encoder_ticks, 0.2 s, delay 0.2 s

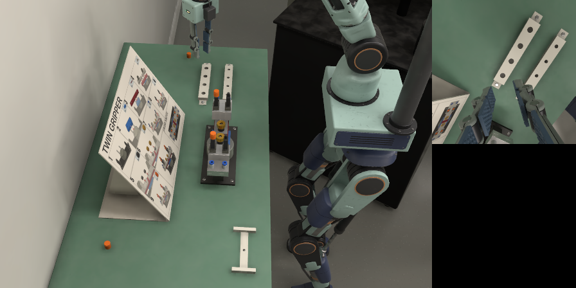R joints -4 28 -31 101 17 56 10, 485 -163 182, -1 1 -100, -70 -72 0, 32. Torso joints 418. Base. Camera 360 1154 1144, 4 -69 -73, -100 -7 1
2005,2370,1701,3201,2244,2682,2167,32,418,0,0,2048

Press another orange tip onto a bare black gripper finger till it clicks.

2142,2498,1728,3065,2288,2691,2065,32,418,0,0,2048
